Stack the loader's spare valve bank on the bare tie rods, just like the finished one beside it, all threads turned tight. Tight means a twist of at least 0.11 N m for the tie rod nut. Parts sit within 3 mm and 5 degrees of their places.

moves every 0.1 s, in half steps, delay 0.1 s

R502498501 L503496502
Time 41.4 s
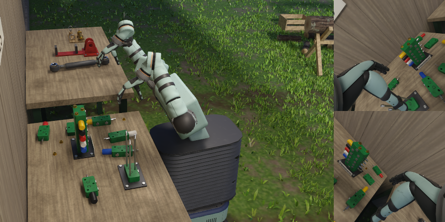C530 R435703713500600500405500468081t513490603i518589604m503590605e450694786 L470704623500600501595500532081t513510603i518411604m503410605e529708587

R502496501
R498494499498496503500
R492488494494492508500
R484482488489488514500e496506505
R480476480485482519500e498506509
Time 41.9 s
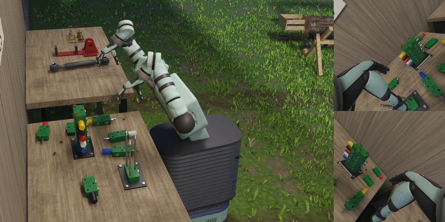C530 R434702712498600498406497465081t513490603i518589604m503590605e449694786 L471704623500600501595500532081t513510603i518411604m503410605e529708587

R481468472480478522500e494510511
R483460466475474526500e493512512
R487450462471468531500e493516515
R492440458464464533500e494518518
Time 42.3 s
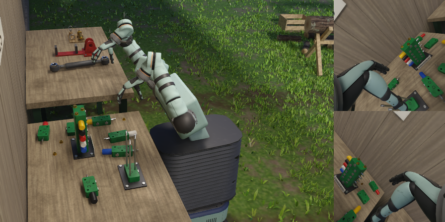C530 R428695705483597483415476453081t513490603i518589604m503590605e449695788 L471704623500600501595500532081t513510603i518411604m503410605e529708587

R503428457459460534500e494518521
R518418461455458536500e494518521
R531410466450456535500e494520521
R544404476446454534500e496522522
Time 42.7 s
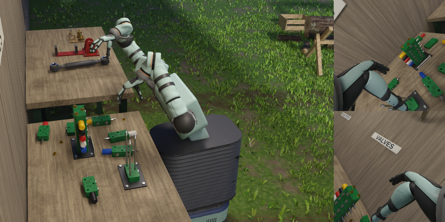C530 R428680694470581449441442443081t513490603i518589604m503590605e449698792 L470704623500600501595500532081t513510603i518411604m503410605e529708587

R556402490445452535500e496522522
R568402507444452533500e496522522
R577404522445452531500e497520520
R580412537445452531500e498518519
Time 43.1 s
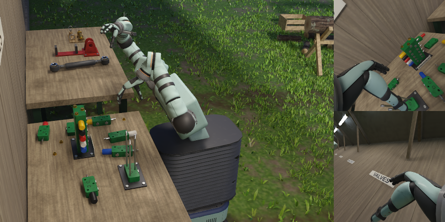C530 R440658690478546414478412459081t513490603i518589604m503590605e448702797 L470704623500600501595500532081t513510603i518411604m503410605e529708587

R579424549447454529500e498518519
R576436559452458526500e498516516
R571448562458462525500e499516514 L502498501
R563458562462468523500e500512510
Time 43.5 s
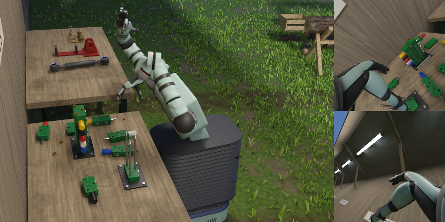C530 R457640700503507400507401493081t513490603i518589604m503590605e449705801 L471704623500600501595500532081t513510603i518411604m503410605e529708587

R553468559467472520500e498512509
R544478552472476516500e498510506
R535486540479482514500e499506504
R525490527487488510500
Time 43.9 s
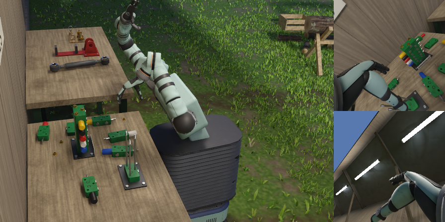C530 R469633713524485404521404521081t513490603i518589604m503590605e449708804 L470704623500600501595500532081t513510603i518411604m503410605e529708587

R515494514494492505500
R506498505496498502500
hold
R502498501500500500500
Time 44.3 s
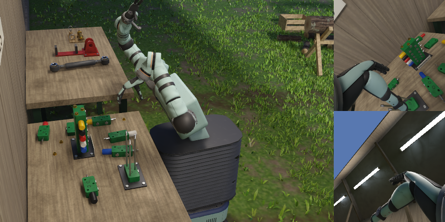C530 R472631716531480407524407528081t513490603i518589604m503590605e449708804 L471704623500600501595500532081t513510603i518411604m503410605e529708587

hold
R503496502
R501494511501494493500
R493490532500480480500
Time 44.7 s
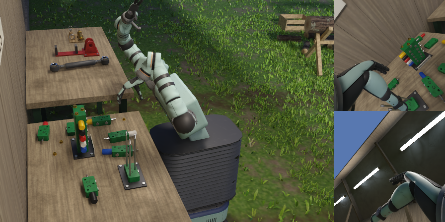C530 R472631716531480407524407528081t513490603i518589604m503590605e449708804 L470704623500600501595500532081t513510603i518411604m503410605e529708587

R482484559500464464500
R471476589498448450500
R463472616495432438500
R452472640488416430500
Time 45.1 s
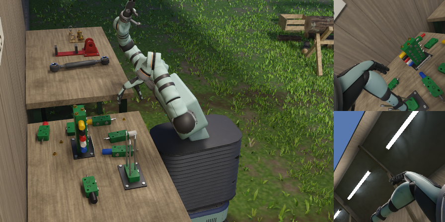C530 R469628729547470417492405530081t513490603i518589604m503590605e450713809 L470704623500600501595500532081t513510603i518411604m503410605e529708587

R444476657481404427500
R438484665474396429500
R435494665465392435500
R437506656455394440500
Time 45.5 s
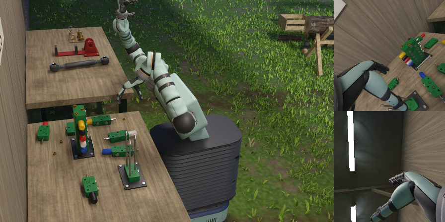C530 R457623764563431465430430511081t513490603i518589604m503590605e460722821 L470704623500600501595500532081t513510603i518411604m503410605e529708587

R444520641448398447500e577514537
R453530616443406456500e580504527
R463534590441418465500e576494516
R470536565442430473500e567488509
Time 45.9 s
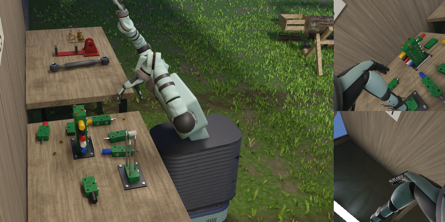C530 R443626797531411534415458469081t513490603i518589604m503590605e477726830 L471704624500600501595500532081t513510603i518411604m503410605e529708587

R480534545449444481500e559484503
R488530529458458485500e548484500
R493522515469470488500e532488497
R498512506481482492500e517492498
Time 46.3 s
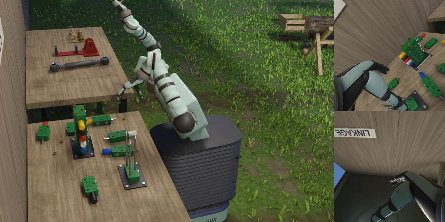C530 R436635809495429571426455450081t513490603i518589604m503590605e491723831 L470704623500600501595500532081t513510603i518411604m503410605e529708587

R500504503e504496498
hold
hold
hold
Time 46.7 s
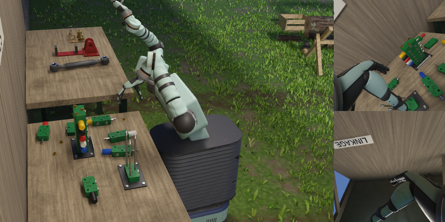C530 R435637810487436576429453448081t513490603i518589604m503590605e494722831 L470704623500600501595500532081t513510603i518411604m503410605e529708587

hold
hold
R506494499
hold
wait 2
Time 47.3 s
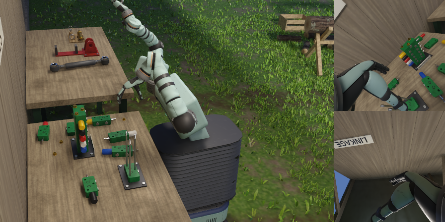C530 R436637810487436576429453448081t513490603i518589604m503590605e494722831 L470704623500600501595500532081t513510603i518411604m503410605e529708587

R502498501497498500500
R497504508488490499500
R486516515472476496500
R475530519455460496500
R464544517438446492500
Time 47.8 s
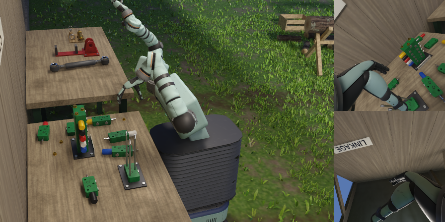C530 R434639811479444580433448447081t513490603i518589604m503590605e493723831 L470704623500600501595500532081t513510603i518411604m503410605e529708587

R457556507422436490500
R453568489413430485500e463514502
R452582468410430476500e462514501
R452600448417438461500e464512500
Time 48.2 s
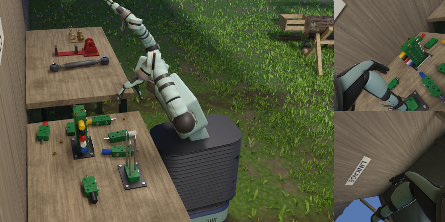C530 R423653813438494579452424456081t513490603i518589604m503590605e487726832 L470704623500600501595500532081t513510603i518411604m503410605e529708587

R460616431429446448500e468512498
R479618420440452441500e471510498
R501612414448456437500e470510497
R519598416455460437500e474504495
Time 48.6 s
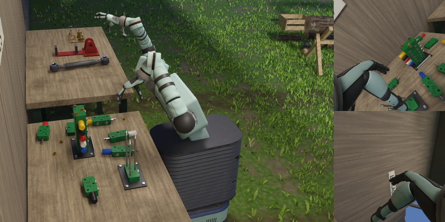C530 R413680797423554535438425477081t513490603i518589604m503590605e481729832 L470704623500600501595500532081t513510603i518411604m503410605e529708587

R535584423464466442500e475502493
R542568434473472446500e478502496 L503496500
R542550446482478455500e481498495
R537536463489482466500e485500496
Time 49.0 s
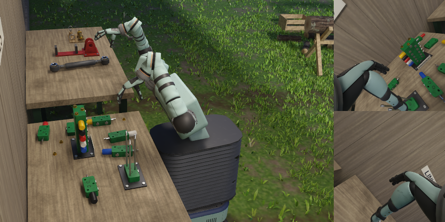C530 R420701779450587498416451476081t513490603i518589604m503590605e477730831 L470704623500600501595500532081t513510603i518411604m503410605e529708587

R527524478494488475500
R514512488498494486500
hold
hold
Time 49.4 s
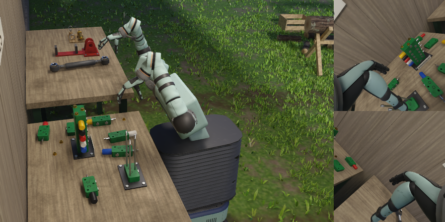C530 R426708773468594490411466470081t513490603i518589604m503590605e475730831 L470704623500600501595500532081t513510603i518411604m503410605e529708587

hold
hold
hold
Ri501500500m501500500
Ri502500500
Rm502500500
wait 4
L502500491497500508500
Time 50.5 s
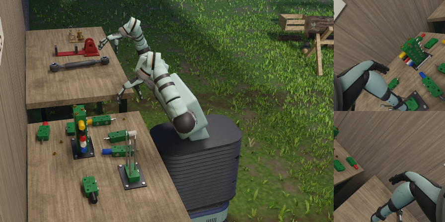C530 R426708773468594490411467470081t513490603i520589604m506590605e475730831 L470704623500600501595500532081t513510603i518411604m503410605e529708587

L503502480493500515500
L509506462491500521500
L516510447490500525500
L532510439493500525500
